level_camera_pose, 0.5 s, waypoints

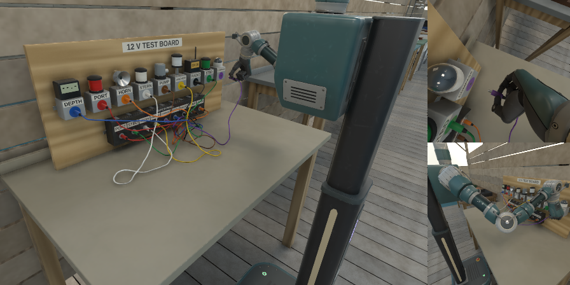R 109 351 1368, -58 80 -14, 55 52 65, 0, tips 19 35 106, 19 56 108, 7 45 63, -10 44 56, -22 42 50. Base. Camera 557, 2 46 89, 100 -5 0
R527588592442580486555552565000t500500500i500500500m500500500r500500500l500500500 B500500500

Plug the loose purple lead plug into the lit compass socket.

R523588595442580487555551566000t503523485i505477482m500501499r500500499
